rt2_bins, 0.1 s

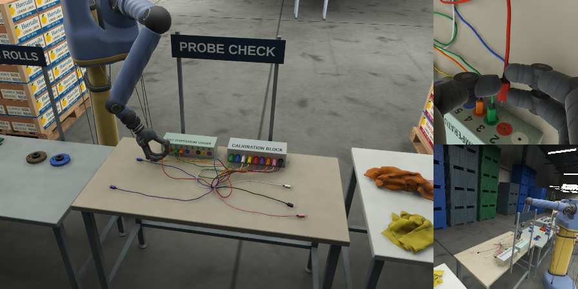R 33 -896 62, 50 -32 -80, -68 42 -60, 4, tips 0 -16 159, 15 8 160, -15 12 160. Base. Camera -352 -2429 1123, 34 77 -54, 91 -41 0

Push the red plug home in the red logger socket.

0 128 128 128 128 128 128 254 128 128 128 128 128 128 128 128 128 128 128 128
